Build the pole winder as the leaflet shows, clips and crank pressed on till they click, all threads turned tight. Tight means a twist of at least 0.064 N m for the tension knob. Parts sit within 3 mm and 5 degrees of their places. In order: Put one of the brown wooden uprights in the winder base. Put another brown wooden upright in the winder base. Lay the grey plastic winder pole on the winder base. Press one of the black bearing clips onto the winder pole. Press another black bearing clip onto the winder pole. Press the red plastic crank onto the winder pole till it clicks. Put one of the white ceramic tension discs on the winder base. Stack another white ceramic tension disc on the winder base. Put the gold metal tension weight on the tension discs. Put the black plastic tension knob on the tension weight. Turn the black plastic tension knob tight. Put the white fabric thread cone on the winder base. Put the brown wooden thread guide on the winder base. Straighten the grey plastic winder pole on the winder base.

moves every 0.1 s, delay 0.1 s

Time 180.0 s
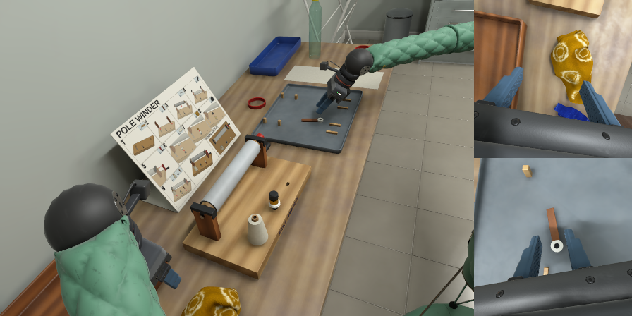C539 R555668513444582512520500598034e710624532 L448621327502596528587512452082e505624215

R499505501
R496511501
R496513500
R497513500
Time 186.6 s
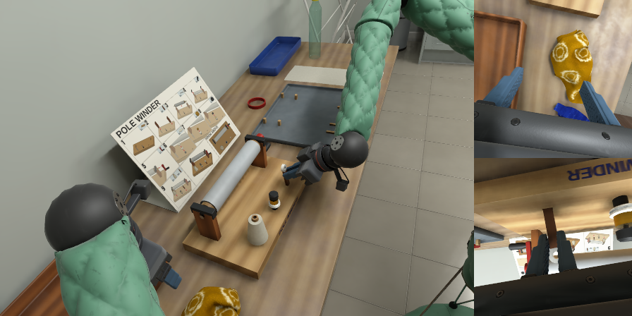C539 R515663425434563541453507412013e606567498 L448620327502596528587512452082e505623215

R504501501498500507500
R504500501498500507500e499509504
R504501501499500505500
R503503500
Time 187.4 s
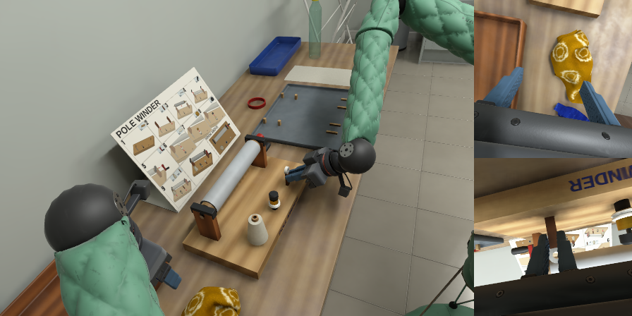C539 R516666425428558539452500412013e606571500 L448621327502596528587512452082e505623215

R502503500
R501502500
hold
hold
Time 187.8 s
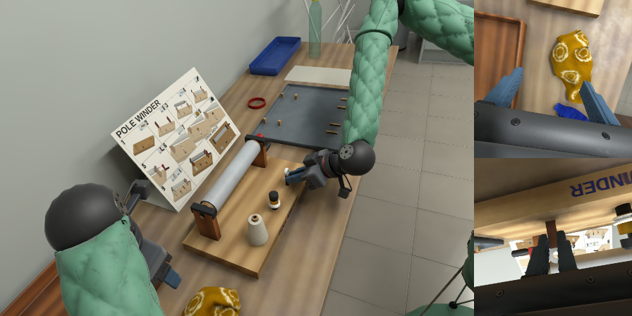C539 R516667425428557539452500412013e606572500 L448621327502596528587512452082e505623215

R502500500500500500529
hold
R501499500
hold
hold
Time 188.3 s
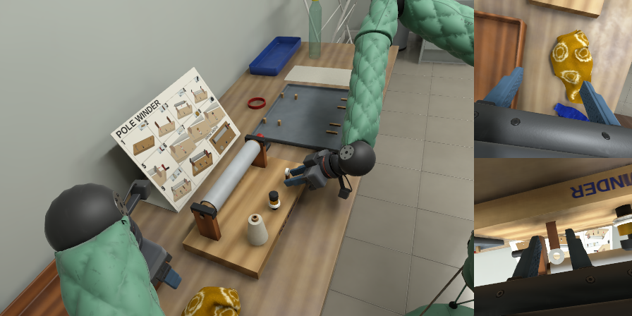C539 R516667425428557539452501412042e606572500 L448621327502596528587512452082e505623215

R502498500
hold
hold
hold
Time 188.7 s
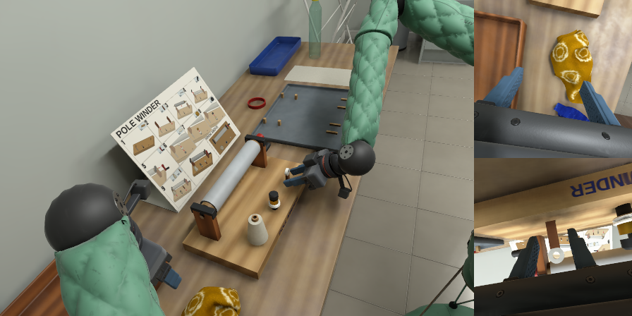C539 R516667425428558539452501412042e606572500 L448620327502596528587512452082e505623215

hold
R506495498
R512490495
R517484492
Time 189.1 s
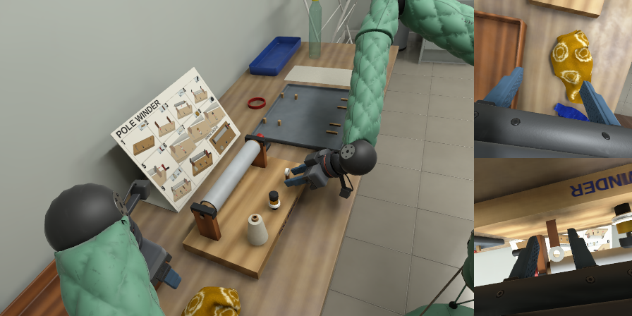C539 R518666424428558539452501412042e606571500 L448621327502596528587512452082e505623215

R520478490
R518470491
R516464492
R514459493e515474496
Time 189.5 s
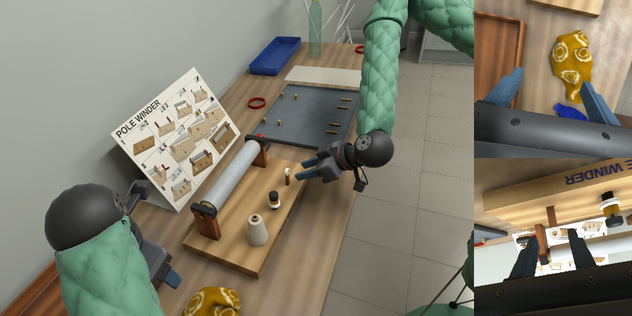C539 R525654420428557539452500412042e611563500 L448621327502596528587512452082e505623215

R513460494e517473497
R509469496
R506478497
R504489499
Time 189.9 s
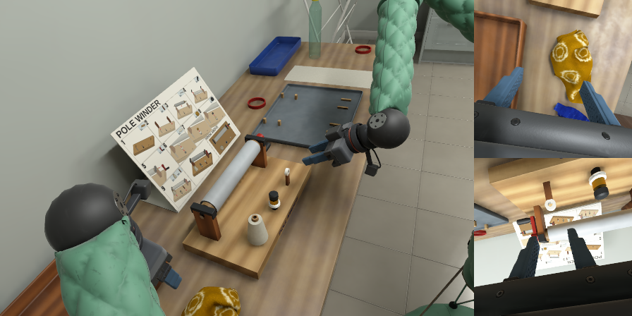C539 R529642418428558539452500412042e617555499 L448620327502596528587512452082e505623215

R502496500
hold
hold
R499502506500500500497
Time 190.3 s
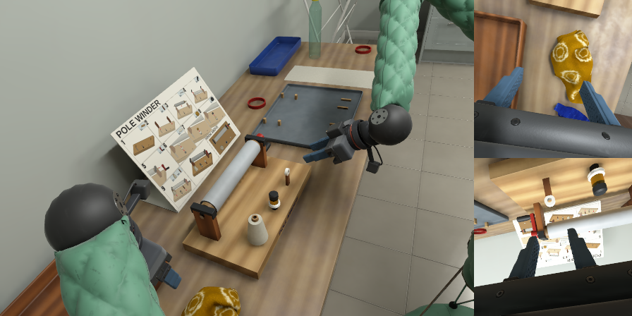C539 R529640418428558539452501412042e618553498 L448621327502596528587512452082e505623215

R496506514500500500488
R492512525
R488516534500500501482
R486518538e512520519
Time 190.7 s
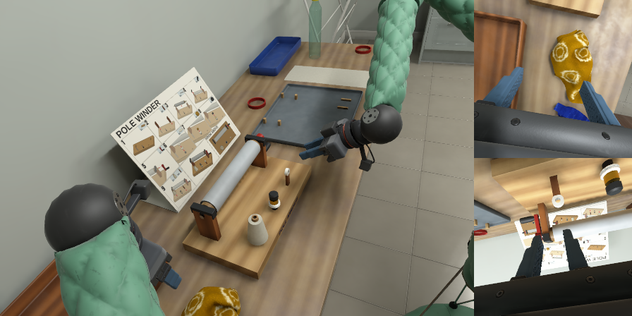C539 R525645428428557539452501412021e622558504 L448620327502596528587512452082e505623215

R486519540500500500491e513520518
R486518540500500500500e512520517
R486519539500500500488e511521516
R486518538e509520514
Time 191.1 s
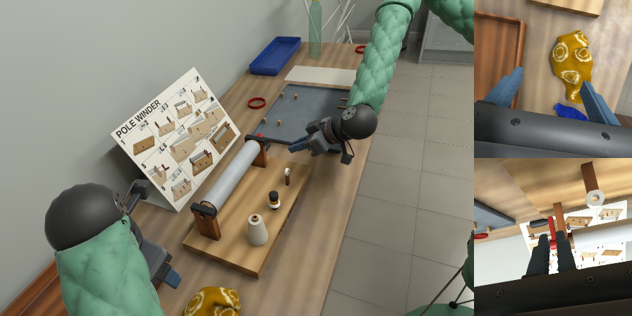C539 R519654445428558539452500412000e629566512 L448620327502596528587512452082e505623215

R486518535e507519512
R488513526e502515508
R489510517e497512504
R487507513e493510501
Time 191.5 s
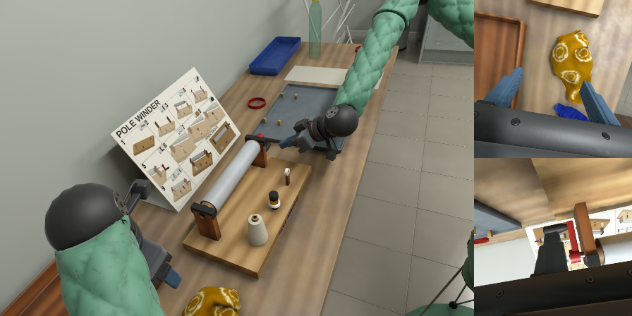C539 R513661457428558539452501412000e632572516 L448620327502596528587512452082e505623215

R486507511e491510500
R486507510e490509499
R488506508
R492502505
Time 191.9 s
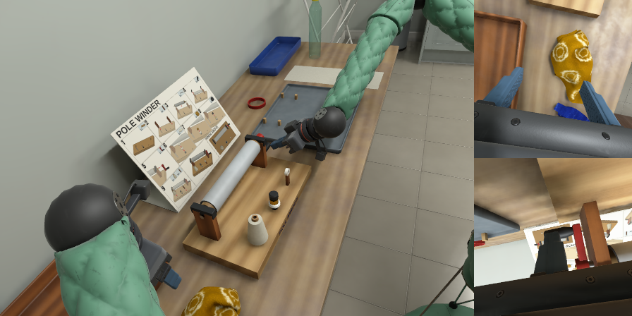C539 R506664462428558539452501412000e629575516 L448621327502596528587512452082e505623215

R495500503
R496499502
R497498502
R498498502
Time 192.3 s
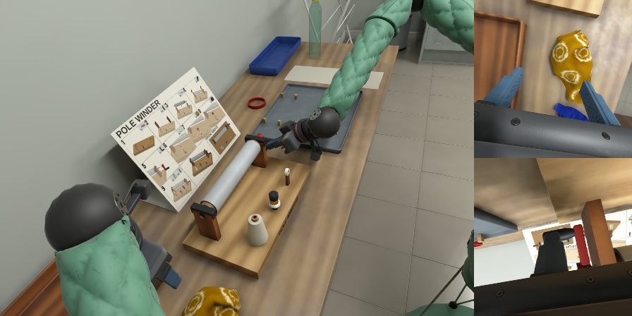C539 R504665463428558539452501412000e628575516 L448620327502596528587512452082e505623215

R499499501
R500499500
hold
hold
hold
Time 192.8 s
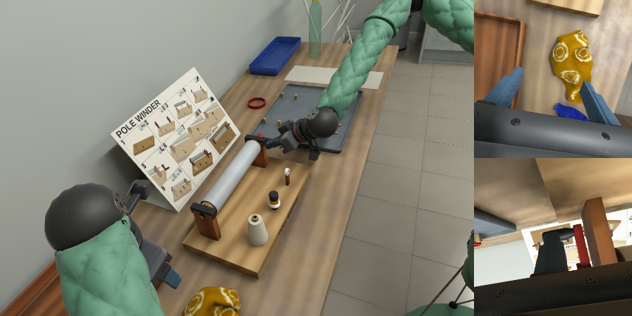C539 R503665463428558539452501412000e628575515 L448621327502596528587512452082e505623215

R502498500
R504498499
R505498498
R505498498
R508495497
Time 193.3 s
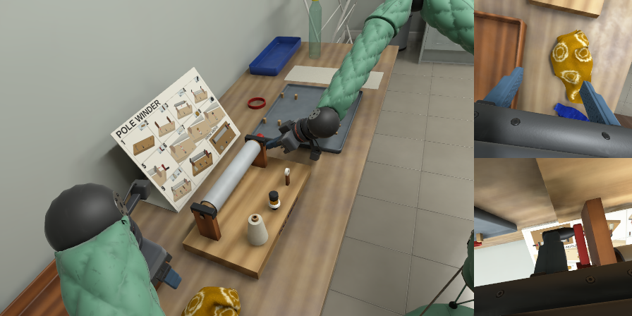C539 R504664462428558539452500412000e629575516 L448621327502596528587512452082e505623215

R513490494
R517485492
R520481490500500500533
R522475489e510483498
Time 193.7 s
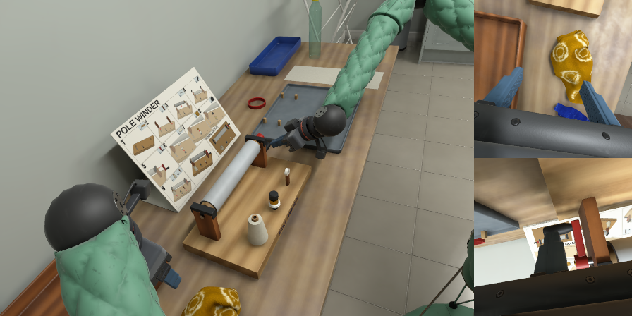C539 R510660460428557539452500412000e632571516 L448621327502596528587512452082e505623215

R522470489500500500540e512479496
R523466489500500500540e515476496
R522467489500500500540
R517474492
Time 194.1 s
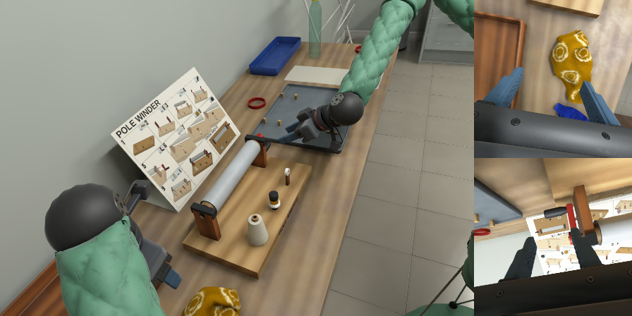C539 R519648455428557539452500412069e640561514 L448620327502596528587512452082e505623215

R512481494
R507490497
R503496499
hold
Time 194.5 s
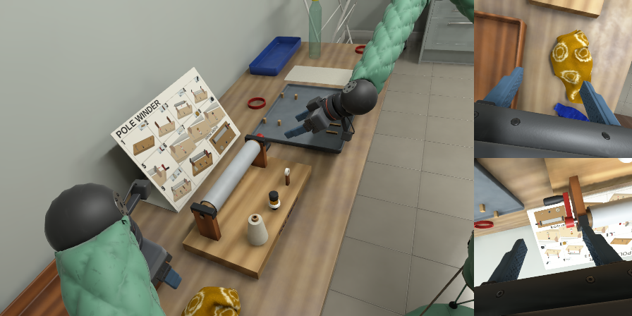C539 R523641452428558539452500412080e643558514 L448621327502596528587512452082e505623215

hold
L504500507
L506502516500500500497
L509504530499500499500
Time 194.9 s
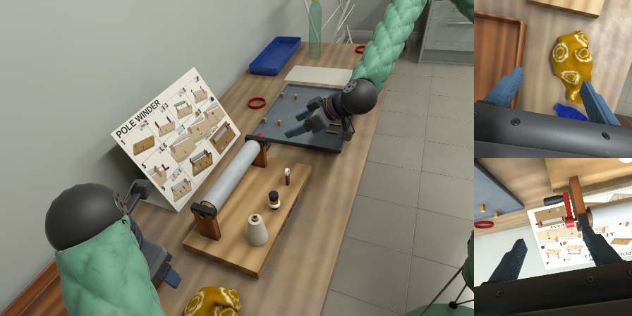C539 R523641452428558539452501412080e643558514 L448621329502596528587512453082e504622216

L512507542499500498500
L515509552499500497497
L515510556499500497495
L515510557499500498500
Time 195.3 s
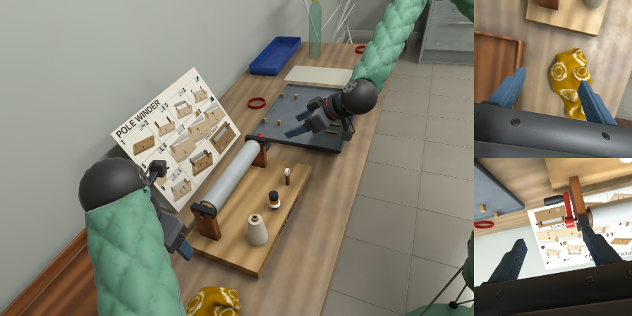C539 R523641452428558539452500412080e643558514 L453625348506596526588508452074e496610225

L516510557499500498500e475466536
L516510555500500498500e477466538
L516510556500500498497
L516510555499500498500
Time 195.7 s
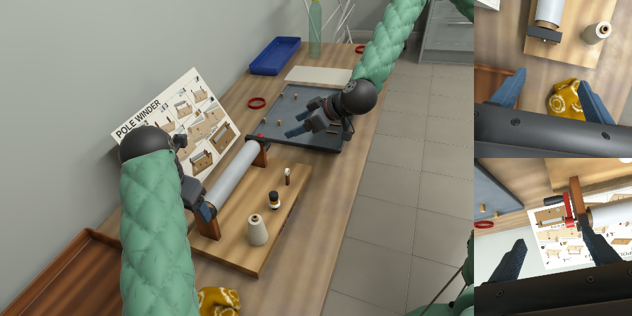C539 R523641452428558539452500412080e643558514 L459630369508597525588505452074e489600236

L515511555499500498500
L513515547500500498500e481480545
L511518536500500498500e486486535
L509518522e490494524
